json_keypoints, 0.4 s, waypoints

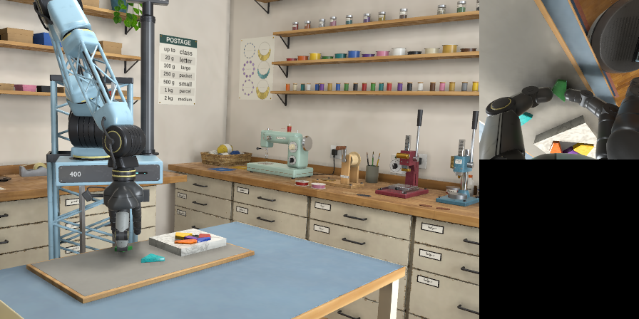R 593 63 882, 1 1 -100, -99 12 -1, 19, tips 0 -23 159, 30 125 157, 0 20 161, -30 124 157. Camera 1848 -11 1254, -95 29 -11, 29 96 4
{"arm": {"points": [591.4, 61.9, 1002.5, 612.0, 60.3, 882.6, 573.1, 65.0, 882.3], "thumb": [0.0, -23.0, 158.6], "index": [30.3, 125.0, 156.7], "middle": [0.0, 19.5, 160.9], "ring": [-30.3, 124.4, 157.2]}}

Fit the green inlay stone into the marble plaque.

{"arm": {"points": [591.7, 61.8, 1001.9, 604.9, 61.1, 882.0, 580.7, 64.1, 881.8], "thumb": [0.0, -21.0, 157.6], "index": [30.3, 117.6, 162.9], "middle": [0.0, 15.5, 159.0], "ring": [-30.3, 113.1, 165.9]}}
